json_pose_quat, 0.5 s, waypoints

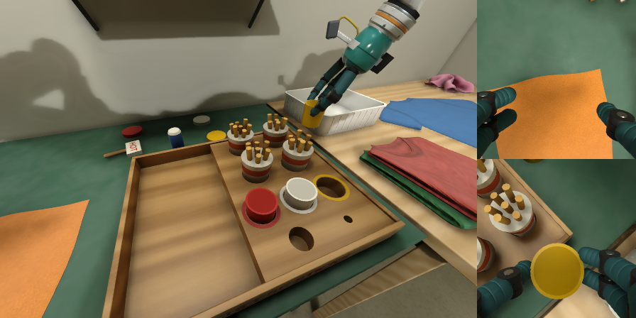R 478 -325 120, 28 34 -90, 78 -63 0, 41, tips 0 -30 145, 12 28 147, -12 29 147. L 459 271 152, 17 -4 -99, -26 -97 0, 77, tips 0 48 145, 12 -46 146, -12 -46 146. Base. Head -20 40. Camera 188 -29 271, 72 -26 -64, -34 -94 0
{"right": {"position": [0.478, -0.325, 0.120], "rotation": [0.097, -0.879, -0.419, -0.206], "gripper": 0.041, "thumb": [0.000, -0.030, 0.145], "index": [0.012, 0.028, 0.147], "middle": [-0.012, 0.029, 0.147]}, "left": {"position": [0.459, 0.271, 0.152], "rotation": [0.010, 0.988, -0.129, 0.085], "gripper": 0.077, "thumb": [0.000, 0.048, 0.145], "index": [0.012, -0.046, 0.146], "middle": [-0.012, -0.046, 0.146]}, "base": [0.000, 0.000, 0.000], "head": [-0.350, 0.700]}

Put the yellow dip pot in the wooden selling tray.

{"right": {"position": [0.356, -0.308, 0.114], "rotation": [0.134, -0.797, -0.560, -0.184], "gripper": 0.027, "thumb": [0.000, -0.023, 0.144], "index": [0.012, 0.023, 0.146], "middle": [-0.012, 0.023, 0.146]}, "left": {"position": [0.459, 0.270, 0.152]}}
